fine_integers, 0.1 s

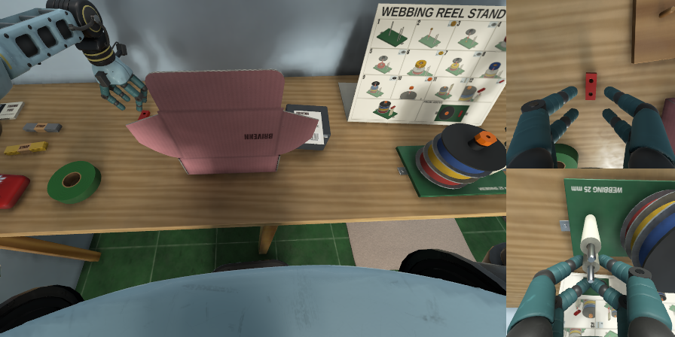R 381 -676 912, 26 0 -97, 2 100 0, 16, tips 18 -16 132, 19 17 131, -19 6 128, -19 -7 128. L 623 310 874, -1 0 -100, -18 -98 0, 36, tips 18 26 131, 19 -26 131, -19 -26 131, -19 26 131. Base. Camera 120 -8 1306, 49 -4 -87, -9 -100 0
38115,-67641,91191,297,28762,10,1648,1811,-1563,13168,1857,1705,13123,-1857,587,12834,-1857,-694,12815,62310,31000,87411,31246,-2825,-87,3574,1847,2608,13086,1857,-2586,13089,-1857,-2589,13092,-1857,2587,13099,0,0,0

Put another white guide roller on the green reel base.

38078,-67625,91101,298,28769,16,2345,1811,-1963,13168,1857,2205,13123,-1857,1087,12834,-1857,-1194,12815,62356,31036,87276,31276,-2830,-17,3602,1847,2627,13090,1857,-2602,13053,-1857,-2658,13055,-1857,2658,13063,1,21,1
